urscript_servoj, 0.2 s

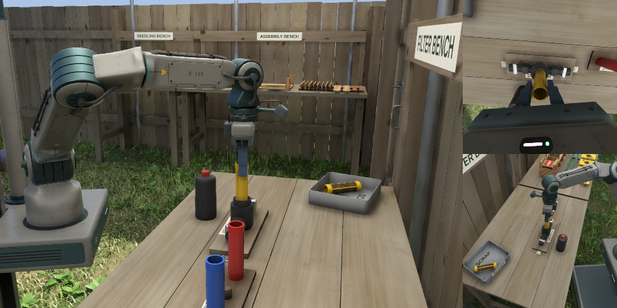R joints 68 50 85 91 -50 85 -147, 549 -171 167, 1 1 -100, -24 -97 -2, 31. Torso joints 426. Camera 381 -1138 479, 14 95 -27, 99 -14 0
servoj([1.1870, 0.8811, 1.4749, 1.5808, -0.8699, 1.4780, -2.5705])
rq_move(183)
set_torso([0.426])

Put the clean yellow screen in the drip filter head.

servoj([1.1869, 0.8811, 1.4738, 1.5803, -0.8704, 1.4777, -2.5719])
rq_move(192)
